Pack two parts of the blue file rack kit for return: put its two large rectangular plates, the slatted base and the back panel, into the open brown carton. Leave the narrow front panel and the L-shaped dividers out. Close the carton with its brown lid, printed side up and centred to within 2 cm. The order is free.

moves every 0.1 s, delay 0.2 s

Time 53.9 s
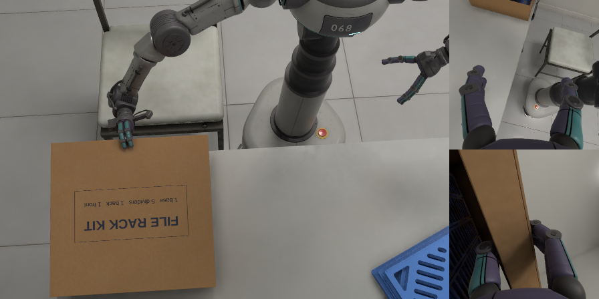C568 R445733349523465409487407533000t500491594i508500595m492501595e469710411 L594707378425564484476496597083t500550596i508451597m492451597e670682420

R501501497514503504500t500499500i500499500m500499500
R502501497516503505500i500501500m500501500
R502502498516502506500
R502502498517502506500t500499500i500501499m500501499
R502502498517502505500t500499500
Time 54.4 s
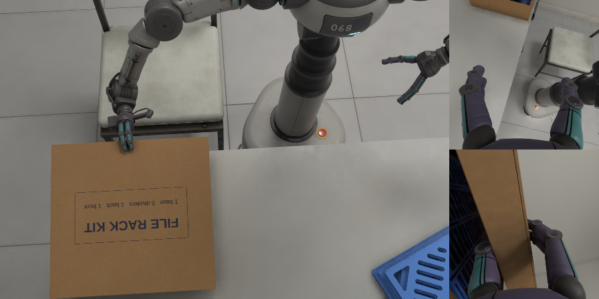C568 R445734348521487403495401512002t500489594i508503596m492503596e464702419 L594707378425564484476496597083t500550596i508451597m492451597e670682420

R501503498517503505500t500495500i500504499m500504499
R500505497517503504500t500489501i500512500m500513500
R500506497517502503500t500484502i500519500m500519500e499497510
R500506498517502503500t500482501i500519500m500519500e498495506
R500505499514502503500t500485500i500510501m500510501e499496503
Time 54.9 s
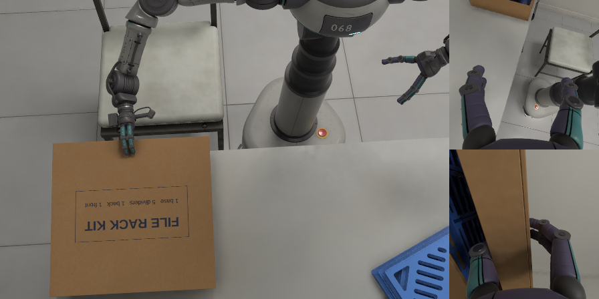C568 R446737347516520403502402480024t500478595i508514596m492514596e463700429 L594707378425564484476496597083t500550596i508451597m492451597e670682420

R499504499511502502500t500490499i500503500m500503500e499496501
R499504499510502502500e500494498
R500504500509502502500t500498500i500499500m500499500e500493498
R500504503507501501500t500501500e499492498
R500504506506501500500t500503501e500490499 Le499501500
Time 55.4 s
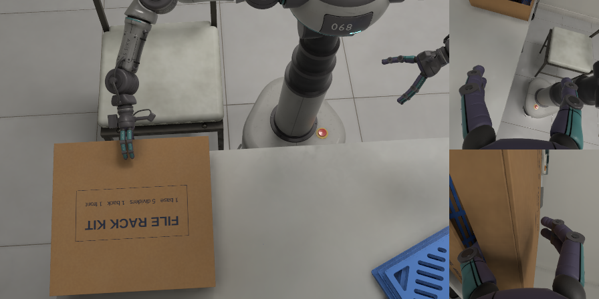C568 R445740346511540409505408460050t500463595i508524596m492524596e462697430 L594708378425564484476496597083t500550596i508451597m492451597e670682419

R499503509503500500500t500505501
R499503511t500506501
R499502511t500506500
R499503510t500505500
R499504509t500504500
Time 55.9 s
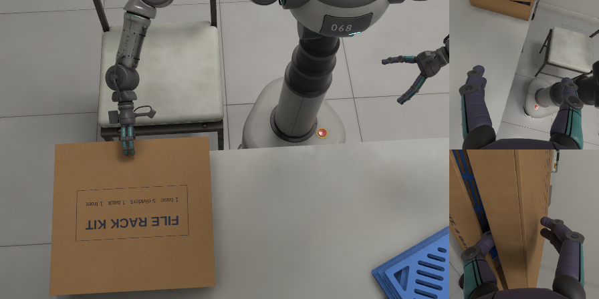C568 R445742351510545411505411455044t500469596i508524596m492524596e462693431 L594707378425564484476496597083t500550596i508451597m492451597e670682420

R500504506t500503500
R500502503
hold
hold
R500500501t500501500
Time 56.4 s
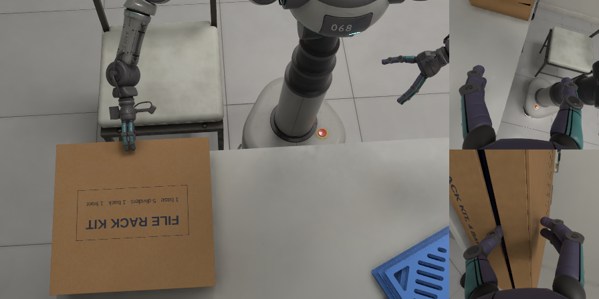C568 R444743354510545411505411455040t500472596i508524596m492524596e462693432 L594707378425564484476496597083t500550596i508451597m492451597e670682420

Ri500497500m500497500
R501500502t500508499i500494500m500494500
R501500503t500518496i500487498m500487498
R500501504t500527490i500481494m500481494
R499502504499501500500t500517495i500487496m500487496
R499503503t500511497i500491498m500491498
R500503502499500500500t500508499i500494499m500494499
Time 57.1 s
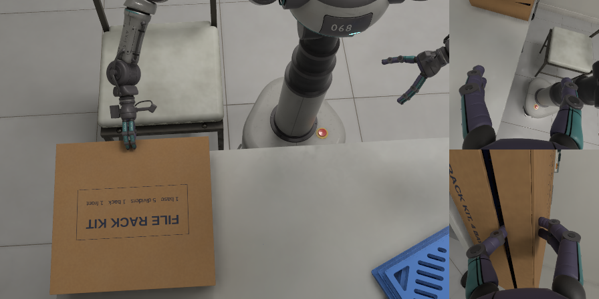C568 R445744355510545411505411456030t500478595i508520596m492520596e462693433 L594707378425564484476496597083t500550596i508451597m492451597e670682420

R500505501499500500500t500506499i500495499m500495499
R500505501498500500500t500504499
R500507500t500501500i500494499m500494499
R500508499
R500509499500500500500i500491498m500491498
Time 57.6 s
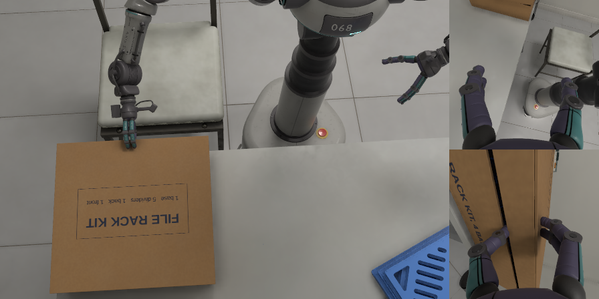C568 R444745356510541409504409459031t500481595i508523597m492523597e462694433 L594707378425564484476496597083t500550596i508451597m492451597e670682420

R500510499499500500500t500499501i500488498m500489498
Rt500499500i500485497m500485497
Rt500501500i500485498m500485498
Rt500501500i500484498m500484498
Rt500502500i500483497m500483497
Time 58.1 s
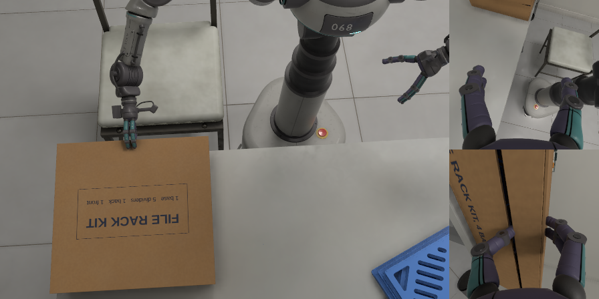C568 R444747356509539409504408461030t500486593i508528597m492528597e462695432 L594707378425564484476496597083t500550596i508451597m492451597e670682420

R500505498t500501500m500483497
R500500498t500497501i500486498m500486498
R501495498t500495502i500488499m500488499
R501493498t500495501i500492499m500492499
R501491499t500497501i500495500m500496500
R500493500t500498500i500498500
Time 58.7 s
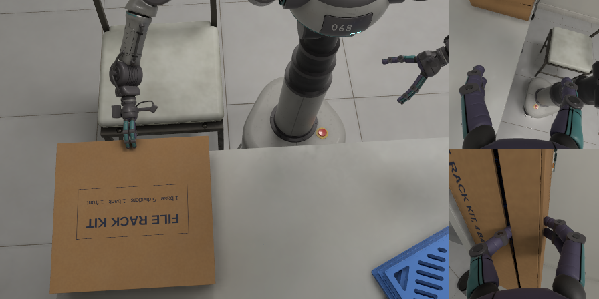C568 R444745356509540409504408460031t500481595i508524597m492524597e462694433 L594707378425564484476496597083t500550596i508451597m492451597e670682420

R500495501t500498500i500500501m500500501
Rt500501500i500498500m500497500
R500499502i500497500
hold
Rt500501500
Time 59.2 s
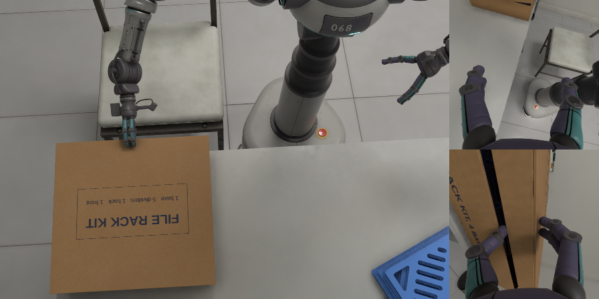C568 R444743356509540409504408460034t500476596i508521597m492521597e462693434 L594707378425564484476496597083t500550596i508451597m492451597e670682420

Ri500499500m500499500
Rt500501500
R500500501
R500501502t500501500
R500502502
R500503502t500501500
R500504501
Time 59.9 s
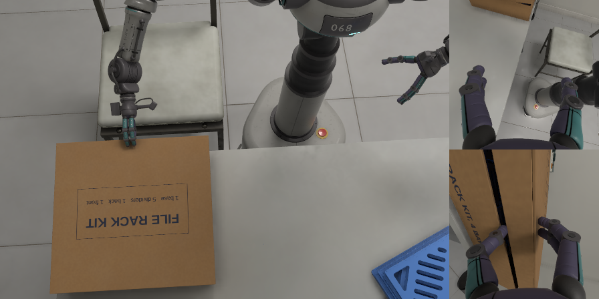C568 R444744356510540409504408460034t500476596i508521597m492521597e462693434 L594707378425564484476496597083t500550596i508451597m492451597e670682420

R500505501499500500500
R500505501
R500505500
R500505500499500500500
R500505500
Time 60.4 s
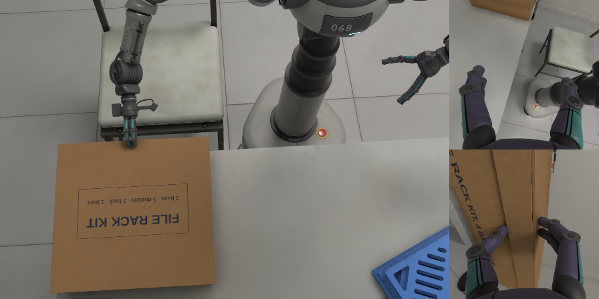C568 R444746357510539409504408461034t500475596i508521597m492520597e462695433 L594707378425564484476496597083t500550596i508451597m492451597e670682420

R501505500499500500500
hold
R500501500
hold
hold
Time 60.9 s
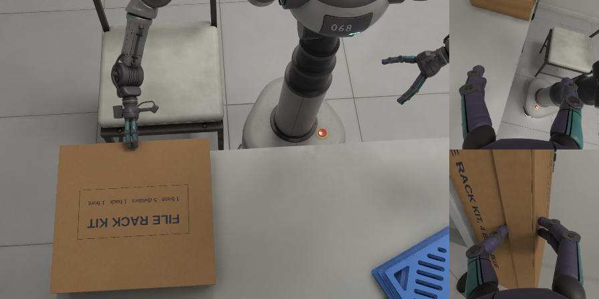C568 R445748357510538408504408462034t500475596i508521597m492520597e462696432 L594707378425564484476496597083t500550596i508451597m492451597e670682420

R500504500499500499500
R500508500497499499500
R501509500497499500500
R500509500498500500500t500501500
R500508500
R500507500499500500500
